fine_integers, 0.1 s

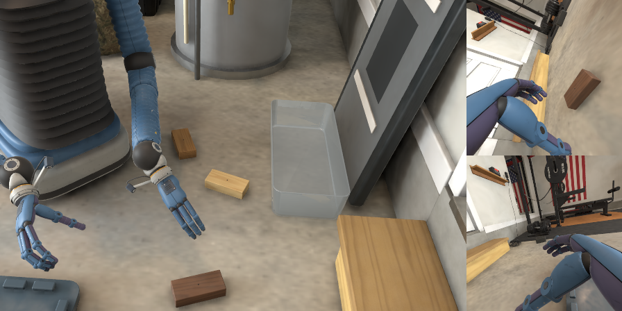R 719 -261 306, 77 39 -50, 55 -80 23, 116, tips 15 -27 139, 23 111 142, 6 111 142, -11 112 137. L 752 80 157, 40 31 -86, -89 34 -29, 102, tips 15 17 141, 23 -100 142, 6 -100 142, -10 -100 137. Camera 1478 -483 1191, -54 54 -64, 67 74 5
71901,-26117,30621,-24646,-9445,-15081,11620,1505,-2703,13872,2304,11073,14223,604,11097,14214,-1054,11152,13746,75182,8013,15727,-15569,20986,107,10184,1518,1708,14137,2335,-9960,14213,593,-9992,14212,-1043,-10035,13738

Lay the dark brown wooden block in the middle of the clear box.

71883,-26117,30608,-24639,-9456,-15076,11620,1502,-2701,13873,2305,11069,14224,607,11094,14215,-1056,11148,13747,79112,4175,14410,-14366,21078,1666,10199,1524,1718,14134,2339,-9962,14210,594,-10034,14195,-1046,-10020,13738
